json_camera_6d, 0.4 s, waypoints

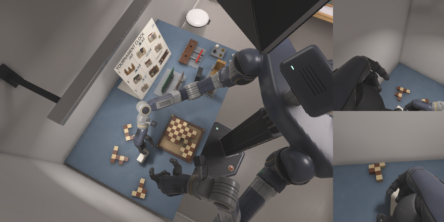R -97 209 1075, 43 69 58, -70 66 -26, 23, tips 15 20 124, 15 73 125, 6 44 74, -10 40 66, -22 39 60. L -15 190 682, -29 -28 91, 90 -40 17, 39, tips 15 -10 124, 16 -83 125, 6 -44 74, -10 -40 66, -22 -40 59. Base. Camera 1208, 2 -34 -94
{"right": {"position": [-0.097, 0.209, 1.075], "rotation": [0.570, 0.294, -0.767, -0.700, 0.664, -0.265], "gripper": 0.023, "thumb": [0.015, 0.020, 0.124], "index": [0.015, 0.073, 0.125], "middle": [0.006, 0.044, 0.074], "ring": [-0.010, 0.040, 0.066], "little": [-0.022, 0.039, 0.060]}, "left": {"position": [-0.015, 0.190, 0.682], "rotation": [-0.316, -0.874, -0.370, 0.902, -0.397, 0.168], "gripper": 0.039, "thumb": [0.015, -0.010, 0.124], "index": [0.016, -0.083, 0.125], "middle": [0.006, -0.044, 0.074], "ring": [-0.010, -0.040, 0.066], "little": [-0.022, -0.040, 0.059]}, "base": [0.000, 0.000, 0.000]}

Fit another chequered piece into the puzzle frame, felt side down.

{"right": {"position": [-0.136, 0.194, 1.081], "rotation": [0.273, 0.477, -0.835, -0.943, 0.302, -0.136], "gripper": 0.023, "thumb": [0.014, 0.020, 0.124], "index": [0.015, 0.073, 0.125], "middle": [0.006, 0.044, 0.074], "ring": [-0.010, 0.040, 0.067], "little": [-0.021, 0.040, 0.060]}, "left": {"position": [-0.015, 0.190, 0.682], "rotation": [-0.316, -0.873, -0.371, 0.902, -0.398, 0.169], "gripper": 0.039, "thumb": [0.015, -0.010, 0.124], "index": [0.016, -0.084, 0.125], "middle": [0.006, -0.043, 0.074], "ring": [-0.010, -0.040, 0.066], "little": [-0.021, -0.040, 0.059]}, "base": [0.000, 0.000, 0.000]}
